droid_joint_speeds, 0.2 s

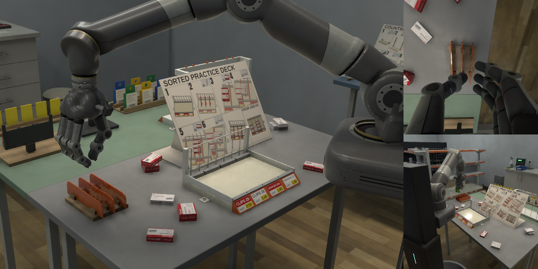R joints -13 55 15 58 -33 79 -65, 735 260 163, 1 5 -100, 36 93 5, 13, tips 0 -19 176, 30 17 178, 0 17 178, -30 17 178. Torso joints 756. Base. Camera 20 1178 680, 37 -85 -37, -91 -41 3

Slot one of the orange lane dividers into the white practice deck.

[0.00, 0.33, -0.01, -0.08, 0.06, -0.30, 0.11, 0.91, 0.000, 0.000, 0.000, 0.000, 0.000, 0.000, 0.000, 0.000, 0.000, 0.000, 0.000, 0.000, 0.000, 0.000, 0.000, 0.00]
